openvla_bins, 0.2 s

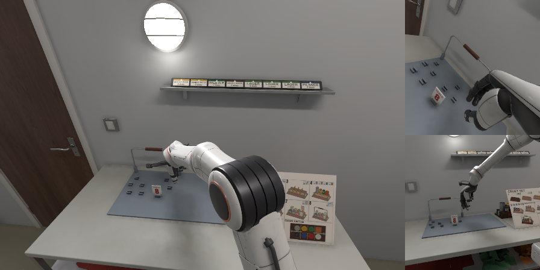R -147 222 911, -1 84 54, -19 -53 83, 20, tips 21 46 176, 34 87 178, 9 87 178, -14 57 94, -31 55 84. Base. Camera 785, 0 -87 -49

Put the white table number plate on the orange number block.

116 128 126 128 136 132 37 128 128 128 128 128 128 128 128 128 128 128 128 128 128 128 128 128 128
